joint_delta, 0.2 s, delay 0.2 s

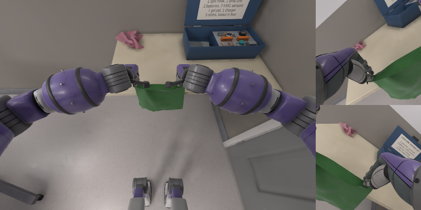R joints 76 41 -72 116 14 -78 73, 526 -99 856, 17 0 -98, 98 0 17, 0, tips 15 37 125, 21 49 125, 5 51 125, -13 47 122. L joints 77 41 -73 116 15 -77 73, 527 101 856, 17 0 -99, -99 0 -17, 0, tips 16 -38 125, 22 -50 126, 4 -49 125, -12 -47 122. Torso joints 422. Base. Head 0 60. Camera 156 0 1287, 50 0 -87, 0 -100 0

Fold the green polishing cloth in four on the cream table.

R517475508427518540473500t502521492i499491496m500494497r500500500 L518475506427517541474500t501480492i497512495m501504498r500500500 B500500500
